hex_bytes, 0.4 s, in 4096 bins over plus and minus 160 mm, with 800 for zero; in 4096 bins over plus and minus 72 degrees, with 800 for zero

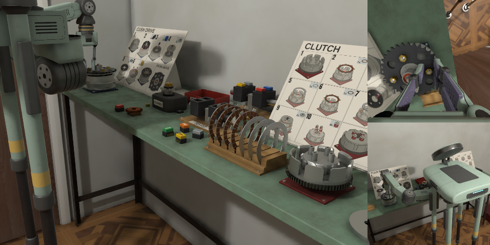R -409 248 1523, 0 100 0, -94 0 -33, 22. Base. Camera 356, 0 31 95, 100 -1 0

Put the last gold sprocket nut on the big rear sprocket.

A166D15F0801802751C62800800800
